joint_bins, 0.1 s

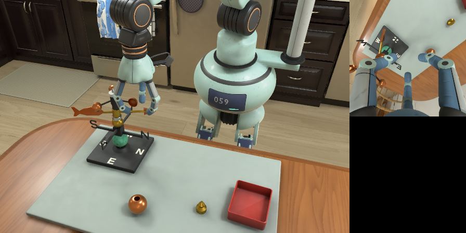R joints 22 20 100 4 52 -37, 446 -177 253, 1 0 -100, 97 23 1, 52, tips 0 -34 146, 29 17 146, -29 17 146. Torso joints 275. Base. Camera 1069 143 720, -76 -27 -59, -33 94 -1

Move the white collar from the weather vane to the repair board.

137 127 125 129 133 127 93 128 128 128 128 128 128 128 128 128 128 128 128 128
